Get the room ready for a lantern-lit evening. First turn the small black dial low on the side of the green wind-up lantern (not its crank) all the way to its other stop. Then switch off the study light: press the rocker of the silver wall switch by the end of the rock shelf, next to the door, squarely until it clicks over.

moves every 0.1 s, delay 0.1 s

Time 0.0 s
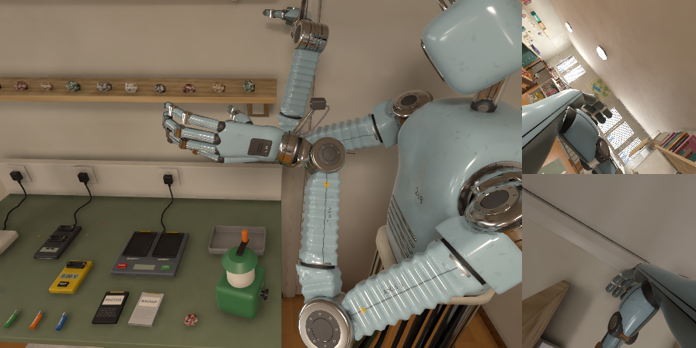C533 R513522506417485554554508584108t516523626i525655627m507655627r489656622l472656603e521602441 L471553386442486580577521560108t516477626i525345627m507345627r489344622l472344603e527623323

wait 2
Lr500512503l500503502
Lr499547501l502530515
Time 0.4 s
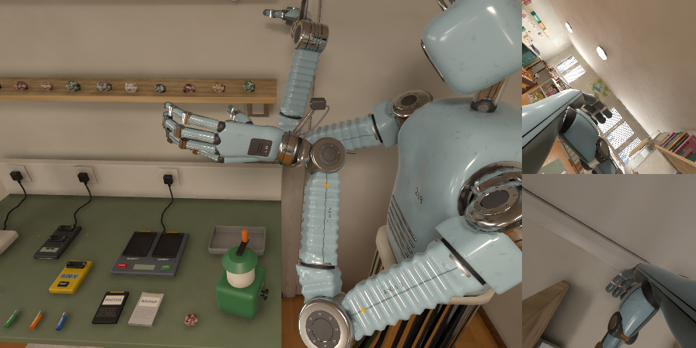C533 R513522506417485554554508584108t516523626i525655627m507655627r489656622l472656603e521602441 L471553386442486580577521560108t516477626i525345627m507345627r489345623l472344603e527623323

Li501500500r500579477l507571508
Lr501574450l509586472
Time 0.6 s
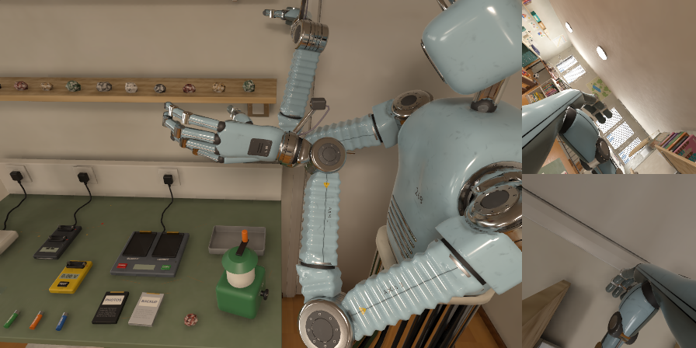C533 R513522506417485554554508584108t516523626i525655627m507655627r489656622l472656603e521602441 L471553386442486580577521560108t516477626i525345627m507345627r488378625l473364615e527623323

Lr502541453l504557448
Lr501511478l502521459
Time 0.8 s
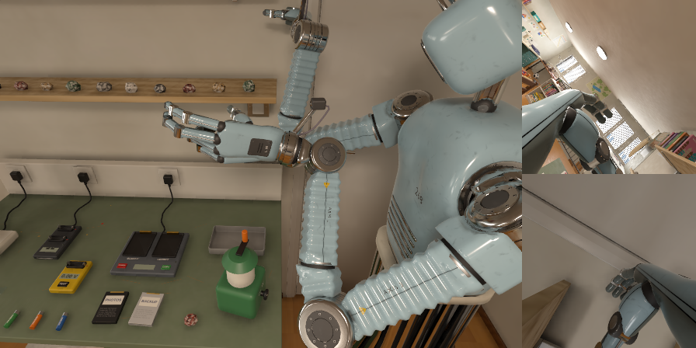C533 R513522506417485554554508584108t516523626i525655627m507655627r489656622l472656603e521602441 L471553386442486580577521560108t516477626i526345627m507345627r489432588l479432597e527623323

Lr501501497l500502480
L500500500t500501499r501501497l501501493
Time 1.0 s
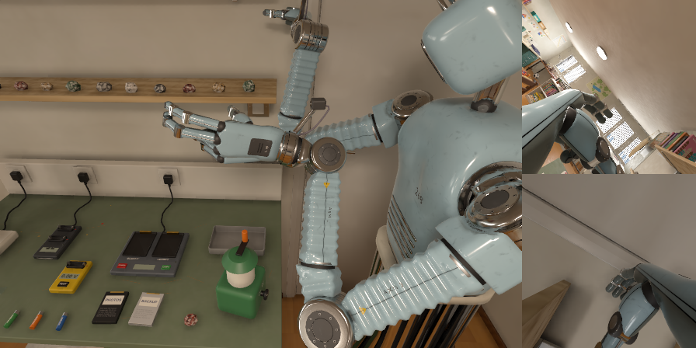C533 R513522506417485554554508584108t516523626i525655627m507655627r489656622l472656603e521602441 L471553386442486580577521560108t516477627i526345627m507345627r490436576l479439569e527623323

Lt500499500i500501500m500501500r501501495l501500495
L504503503497499500500t500492501i500512500m500512500
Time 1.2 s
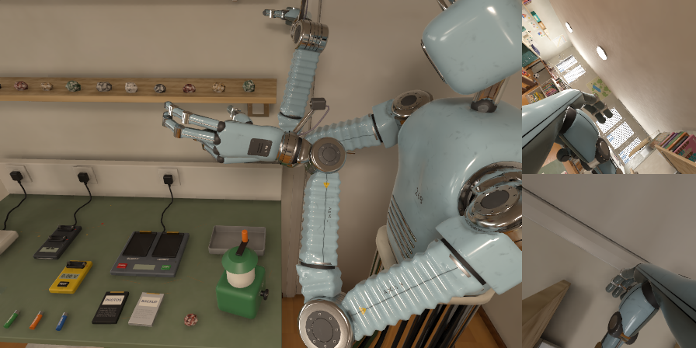C533 R513522506417485554554508584108t516523626i525655627m507655627r489656622l472656603e521602441 L471553386442486580577521560108t516477626i526345627m507345627r491437575l479439564e527623323

L509508509492498501500t500488500r500500498
L513513514488498501500t500489500i500512500m500512500
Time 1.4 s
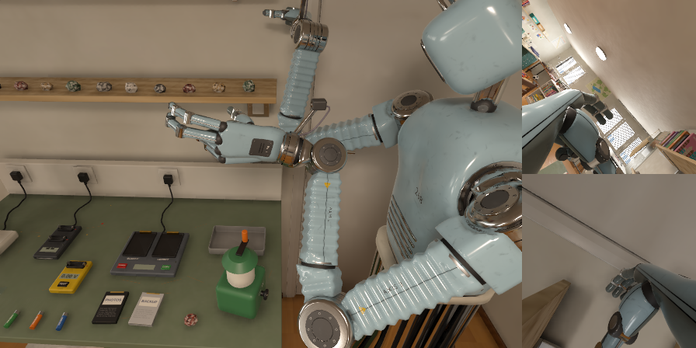C533 R513522506417485554554508584108t516523626i525655627m507655627r489656622l472656603e521602441 L472554387441489580576524560103t516473627i526353628m506352627r491437572l479439563e527624323

L516518517484497501500t500488500i500512500m500512500
L518520519482497502500i500512500m500512500e500500500
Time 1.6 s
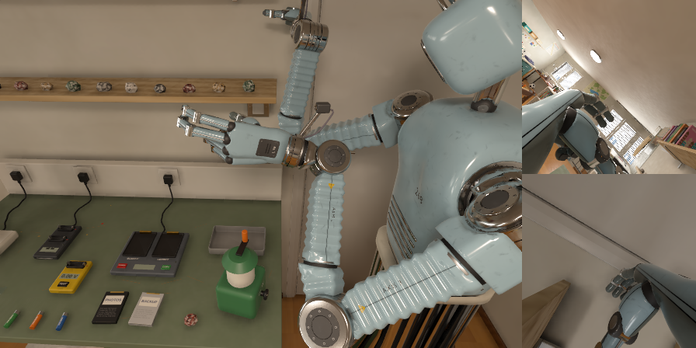C533 R513522506417485554554508584108t516523626i525655627m507655627r489656622l472656603e521602441 L475557390439497579575530559089t516465627i526359627m506359627r491437572l479439563e528624324

L518522519482497502500t500492499i500512500m500512500e499499499
L517523517482497503500t500494499i500511500m500511500
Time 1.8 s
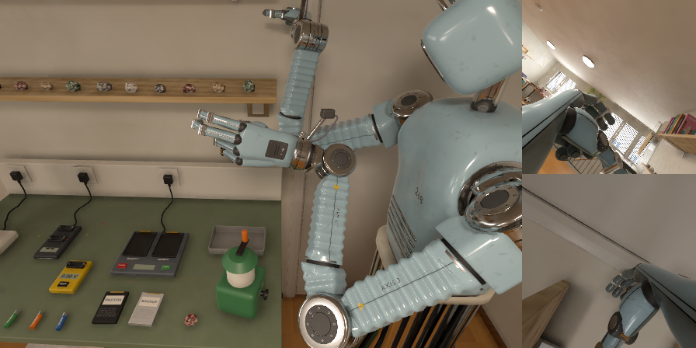C533 R513522506417485554554508584108t516523626i525655627m507655627r489656622l472656603e521602441 L479563395437506577573540556076t516460628i526368627m506368627r491437572l479439563e528624324

L517525516482498503500t500490500i500505500m500505500
L517526515482499504500t500488500i500504500m500504500
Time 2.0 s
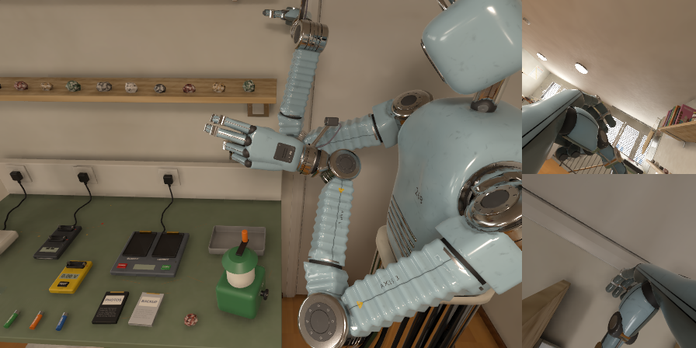C533 R513522506417485554554508584108t516523626i525655627m507655627r489656622l472656603e521602441 L483568398435515574570549552065t516457628i526375627m506374627r491437572l479439563e528624324

L517527513483499504500t501500500i500501500m500501500e503503493
L516529512483499505500t500497501i500506500m500506500r500500497l501500498e503502491
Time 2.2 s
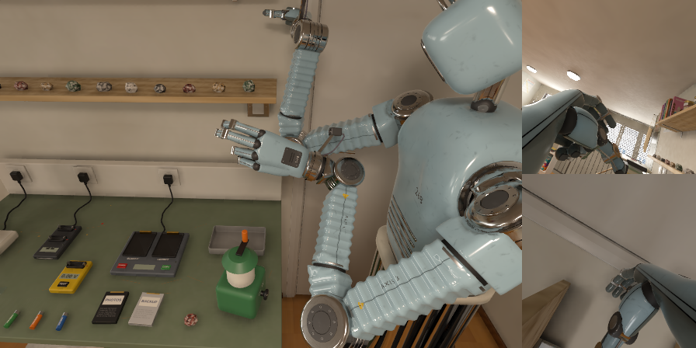C533 R513522506417485554554508584108t516523626i525655627m507655627r489656622l472656603e521602441 L487575401433523571568558545056t516449628i526376627m506376627r491437572l479439563e529626323

L515530511482500506500t500499500i500501500m501500500r500500499l501500500e504503489
L515531509483500506500t500491500i500503500m500503500r500500498l501500499e504503488
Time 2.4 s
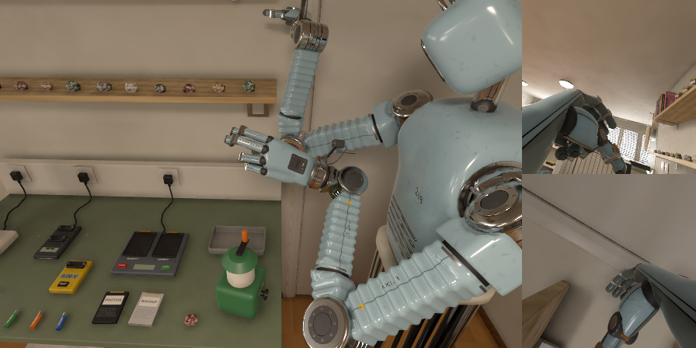C533 R513522506417485554554508584108t516523626i525655627m507655627r489656622l472656603e521602441 L490581404431529567565566538054t516450628i526379627m506378627r491437571l480439562e530626321

R501499499 L515532508483501506500t500486499i499506500m500506499r499500496l500500497e504502487
L515532507483501506500t500498500i500498500m500499500r499500501l500500501e505501486
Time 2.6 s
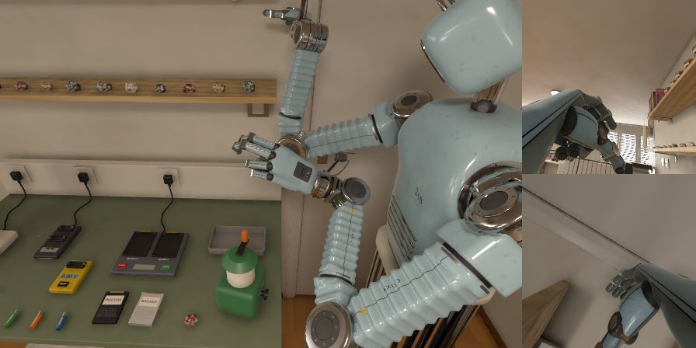C533 R513522506417485554554508584108t516523626i525655627m507655627r489656622l472656603e521602441 L493589405430534563561574529049t516445628i526379627m507379627r491437571l480439561e531627319

L514533506483501507500e504501486
L513533505484502507500t500505500l501500502e503500485
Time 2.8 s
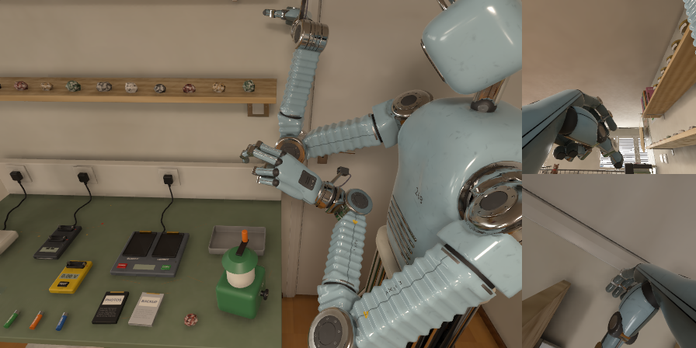C533 R513522506417485554554508584108t516523626i525655627m507655627r489656622l472656603e521601441 L496596406428538558557580519044t516441628i525380628m507380627r490438570l479439561e532627316

L513533504484503507500i500499500l501500501e503499485
L512533502484504507500e503498484
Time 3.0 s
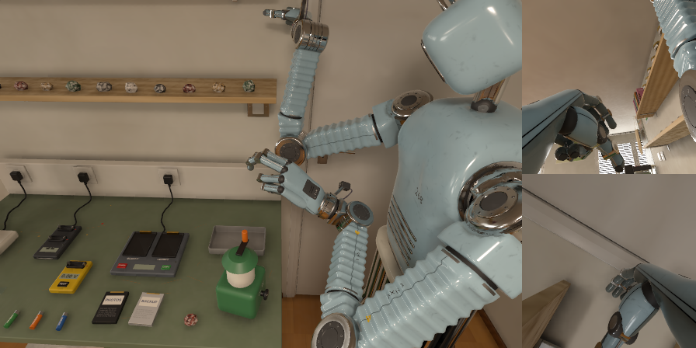C533 R513522506417485554554508584108t516523626i525655627m507655627r489656622l472656603e521602441 L499603407427540555552585508050t516444628i526377627m507377627r490437572l479439562e533628313

L512534500484504508500e502497483
L511535498484504508500e501495483
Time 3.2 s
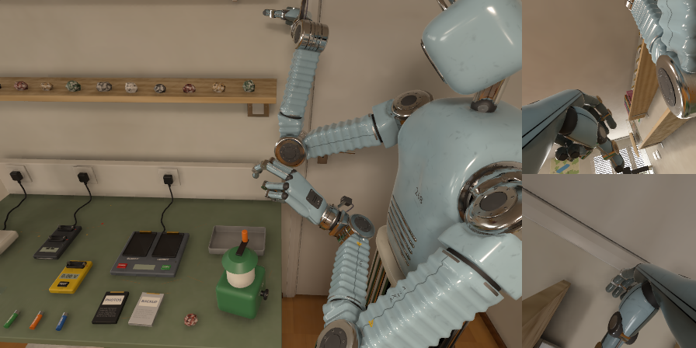C533 R513522506417485554554508584108t516523626i525655627m507655627r489656622l472656603e521602441 L502611407425542552547588496051t516445628i526377627m507377627r490437572l479439563e534627310

L510534496484504508500e501494483
L510534494484505508500e501493483
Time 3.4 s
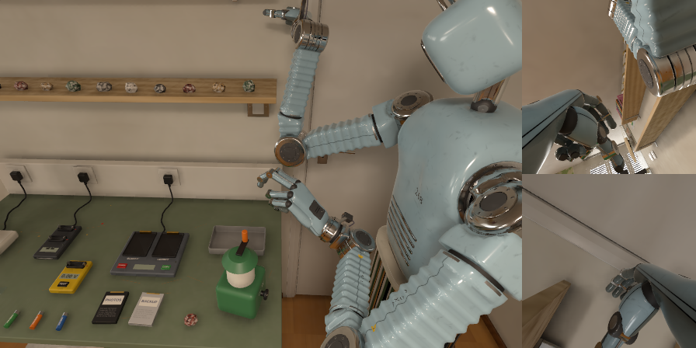C533 R513522506417485554554508584108t516523626i525655627m507655627r489656622l472656603e521602441 L504619407424543549541590484051t516445628i526377627m507377627r490437572l479439563e534626306

L511534492484506508500e501492483
L510534490485506507500e500491483
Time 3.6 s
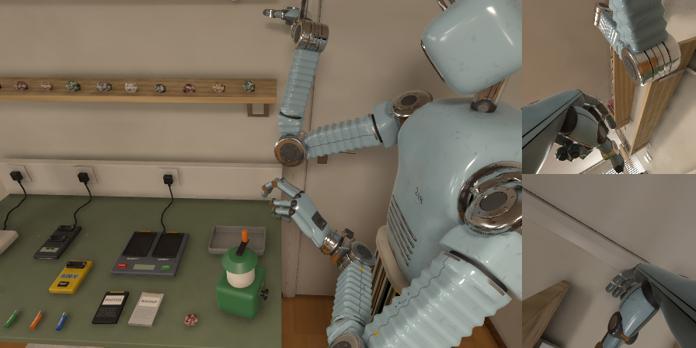C533 R513522506417485554554508584108t516523626i525655627m507655627r489656622l472656603e521602441 L506626405423544546534590471051t516445628i526377627m507377627r490437572l479439563e534625302

L510534489485506507500e500491484
R500500500 L510534487485506508500e500490484
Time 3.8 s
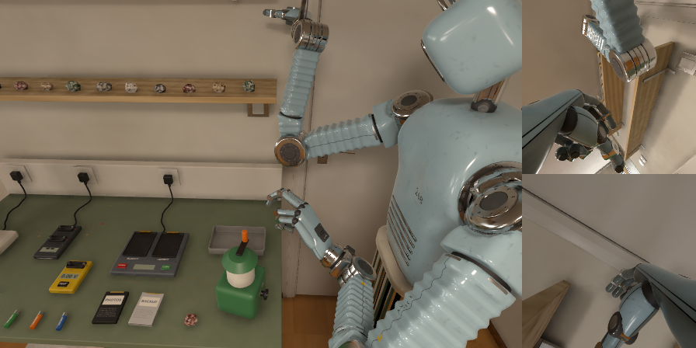C533 R513522506417485554554508584108t516523626i525655627m507655627r489656622l472656603e521602441 L509634403422544545527588460051t516445628i526377627m507377627r490437572l479439563e534623299

L510534485485507508500
L509534483485507507500
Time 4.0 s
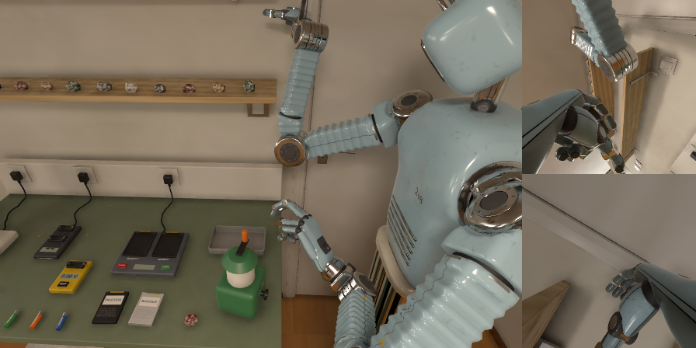C533 R513522506417485554554508584108t516523626i525655627m507655627r489656622l472656603e521602441 L511641400421544543519584449051t516445628i526377627m507377627r490437572l479439563e534621295

L507534481485507507500
L506534480485508507500
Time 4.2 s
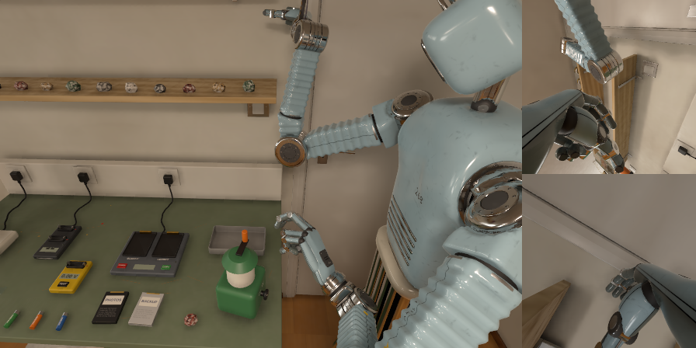C533 R513522506417485554554508584108t516523626i525655627m507655627r489656622l472656603e521602441 L513649396421544542511578439051t516445628i526377627m507377627r490437572l479439563e535619292

L505533480485509507500e495486490
L502533478486509507500e494486493
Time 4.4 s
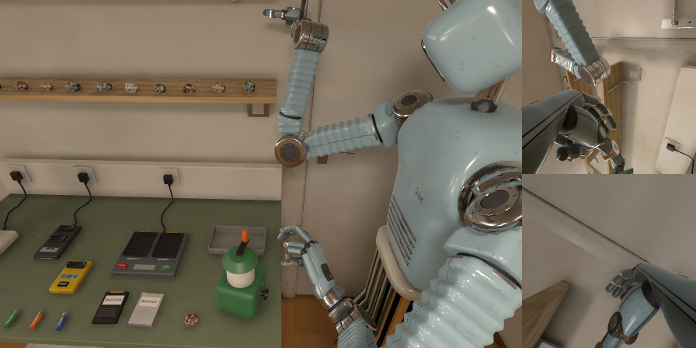C533 R513522506417485554554508584108t516523626i525655627m507655627r489656622l472656603e521602441 L514656391421544542502571430051t516445628i526377627m507377627r490437572l479439563e535617289

L499534477486509507500e495487494
L497535477486509506500e495489496
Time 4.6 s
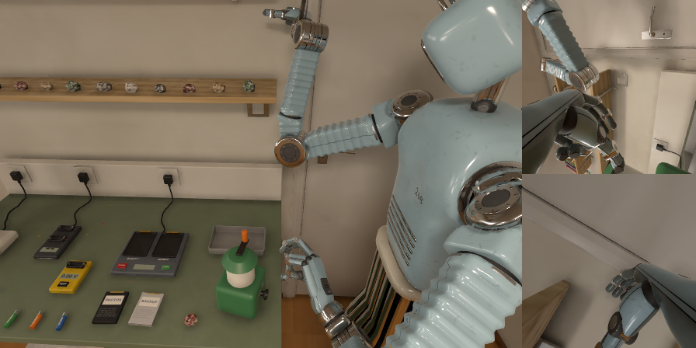C533 R513522506417485554554508584108t516523626i525655627m507655627r489656622l472656603e521602441 L514664386421544543493564423051t516445628i526377627m507377627r490437572l479439563e533614287

L494536475486509506500e494491498
L493533477487508506500e494494501
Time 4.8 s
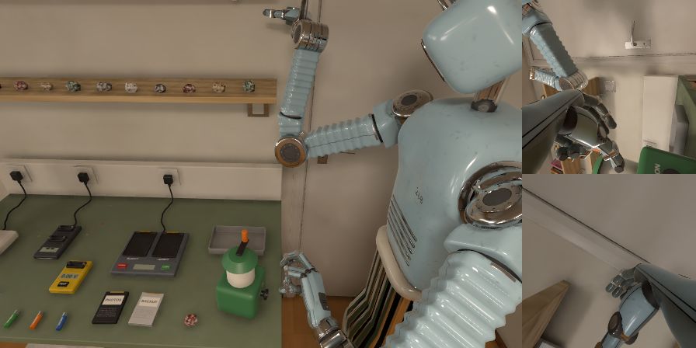C533 R513522506417485554554508584108t516523626i525655627m507655627r489656622l472656603e521602441 L513672381422544544485555418051t516445628i526377627m507377627r490437572l479439563e532611286

L494528482489507505500
L496518489493505503500
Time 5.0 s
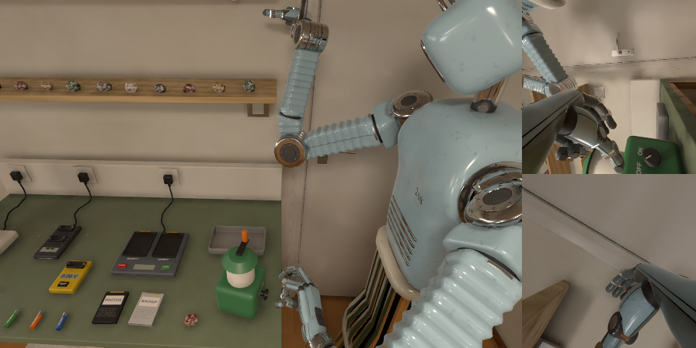C533 R513522506417485554554508584108t516523626i525655627m507655627r489656622l472656603e521602441 L512679376423545545477546414051t516445628i526377627m507377627r490437572l479439563e531610286

L498507495
L500501499
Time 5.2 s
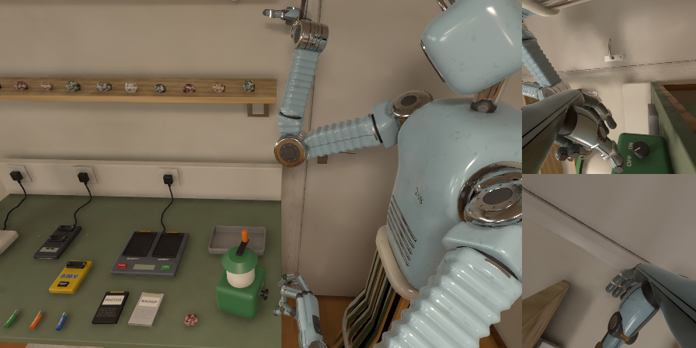C533 R513522506417485554554508584108t516523626i525655627m507655627r489656622l472656603e521602441 L511682374423545546473542414051t516445628i526377627m507377627r490437572l479439563e530610287

hold
Li500501500m500501500
